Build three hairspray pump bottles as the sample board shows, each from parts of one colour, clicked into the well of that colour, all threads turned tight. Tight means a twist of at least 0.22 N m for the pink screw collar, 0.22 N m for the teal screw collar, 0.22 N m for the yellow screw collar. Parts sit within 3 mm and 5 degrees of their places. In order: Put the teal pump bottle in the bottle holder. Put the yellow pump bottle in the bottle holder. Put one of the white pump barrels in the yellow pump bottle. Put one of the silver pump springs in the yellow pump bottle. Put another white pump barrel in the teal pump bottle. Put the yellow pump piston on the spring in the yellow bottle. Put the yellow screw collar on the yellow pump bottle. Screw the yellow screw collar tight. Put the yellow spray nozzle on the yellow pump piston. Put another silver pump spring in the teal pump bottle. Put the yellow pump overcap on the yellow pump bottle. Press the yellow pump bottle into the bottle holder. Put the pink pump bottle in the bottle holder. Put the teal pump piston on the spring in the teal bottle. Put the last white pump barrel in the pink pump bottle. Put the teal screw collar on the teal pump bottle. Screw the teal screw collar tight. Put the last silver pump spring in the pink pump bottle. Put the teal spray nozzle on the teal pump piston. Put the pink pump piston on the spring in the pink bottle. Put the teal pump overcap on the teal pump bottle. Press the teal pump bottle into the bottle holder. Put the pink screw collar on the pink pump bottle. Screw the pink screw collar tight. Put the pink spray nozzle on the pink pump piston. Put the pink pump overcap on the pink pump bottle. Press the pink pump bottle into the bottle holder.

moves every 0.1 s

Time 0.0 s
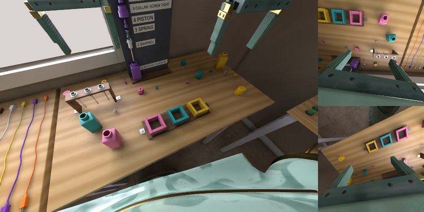C555 R549535321500600501403500475110e612504295 L458534318499600499403499475110e408489267

hold
L500500499 B500497502
B501488506
B502476512
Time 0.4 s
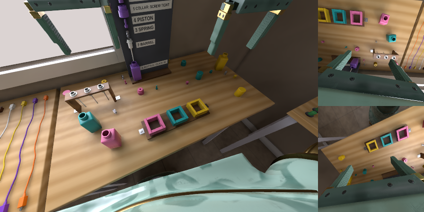C555 R549535322501600501403501475110e612504294 L458534318500600500403500475110e408489268

R503500500 B504466517
B505457521
B505451524
B506449527
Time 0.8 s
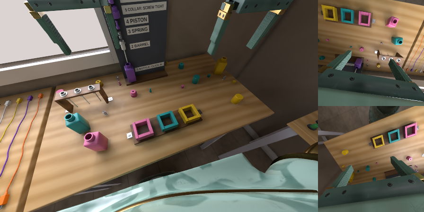C555 R549535321500600501403501475110e610504293 L458534318500600499403499475110e406489268

B506449527
B505451525
B505457521
B504465517
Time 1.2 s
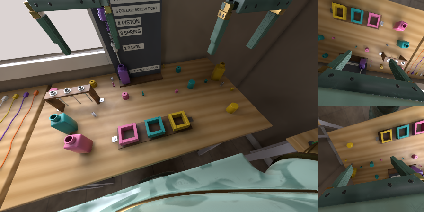C555 R548535321500600501403500475110e610504293 L458534318499600499403499475110e406489267

B502475513
B501487507
hold
L498499499
